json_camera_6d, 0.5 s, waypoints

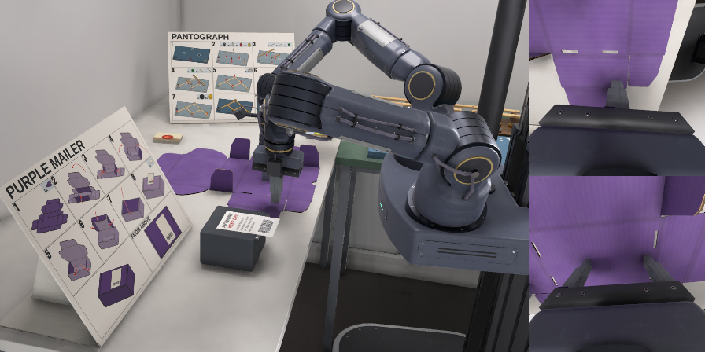R 14 -20 1620, -5 91 42, 18 -41 90, 96. L 27 50 1434, -4 89 46, 97 16 -21, 0. Base. Camera 677, 4 -91 -42
{"right": {"position": [0.014, -0.020, 1.620], "rotation": [-0.983, -0.117, 0.142, 0.178, -0.408, 0.896], "gripper": 0.096}, "left": {"position": [0.027, 0.050, 1.434], "rotation": [0.257, -0.435, 0.863, 0.965, 0.156, -0.208], "gripper": 0.000}, "base": [0.000, 0.000, 0.000]}

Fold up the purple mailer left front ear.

{"right": {"position": [0.015, -0.010, 1.624], "rotation": [-0.983, -0.113, 0.143, 0.177, -0.405, 0.897], "gripper": 0.096}, "left": {"position": [0.064, 0.081, 1.419], "rotation": [0.286, -0.395, 0.873, 0.957, 0.155, -0.244], "gripper": 0.000}, "base": [0.000, 0.000, 0.000]}
